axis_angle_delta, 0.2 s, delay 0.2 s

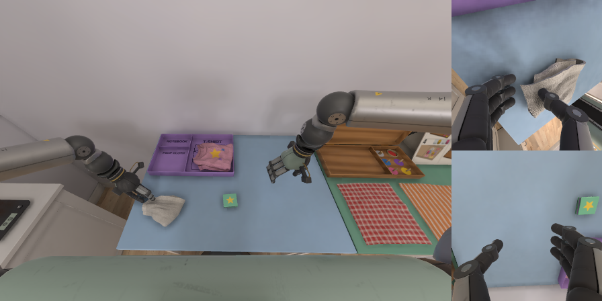R 422 -228 929, 0 8 -100, -12 99 8, 82, tips 0 -51 145, 23 49 147, 0 49 147, -23 49 147. L 378 339 812, -17 -41 -90, -35 -83 44, 38, tips 0 28 145, 23 -27 146, 0 -27 146, -23 -27 146. Base. Head 0 52. Camera 130 1 1451, 62 0 -79, 0 -100 0

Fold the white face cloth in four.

right position: 0.0 0.0 0.0; gripper: 8.2; thumb: 0.0 0.0 0.0; index: 0.0 0.0 0.0; middle: 0.0 0.0 0.0; ring: 0.0 0.0 0.0
left position: -0.1 -0.3 -0.2; rotation: -0.04 0.05 1.00 0.6; gripper: 2.9; thumb: 0.0 -0.4 0.0; index: 0.0 0.5 0.0; middle: 0.0 0.4 0.0; ring: 0.0 0.5 0.0
base: 0.0 0.0 0.0
